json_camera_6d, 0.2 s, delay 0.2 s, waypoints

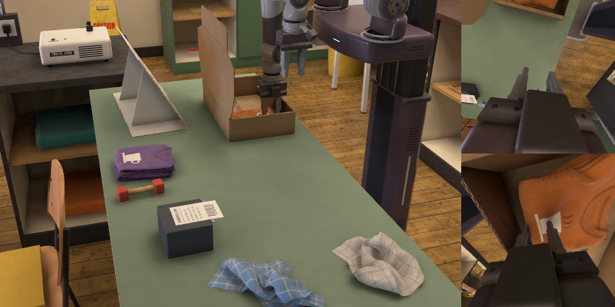R 140 -138 1942, 1 88 47, -96 13 -23, 35. L 183 -240 1638, 2 88 47, 96 -14 23, 40. Base. Camera 815, -1 -89 -47
{"right": {"position": [0.140, -0.138, 1.942], "rotation": [0.267, 0.450, -0.852, -0.964, 0.131, -0.233], "gripper": 0.035}, "left": {"position": [0.183, -0.240, 1.638], "rotation": [-0.273, -0.445, 0.853, 0.962, -0.140, 0.235], "gripper": 0.040}, "base": [0.000, 0.000, 0.000]}

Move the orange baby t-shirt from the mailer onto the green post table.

{"right": {"position": [0.140, -0.134, 1.943], "rotation": [0.268, 0.451, -0.851, -0.963, 0.132, -0.233], "gripper": 0.035}, "left": {"position": [0.182, -0.239, 1.638], "rotation": [-0.273, -0.445, 0.853, 0.962, -0.140, 0.235], "gripper": 0.040}, "base": [0.000, -0.001, 0.000]}
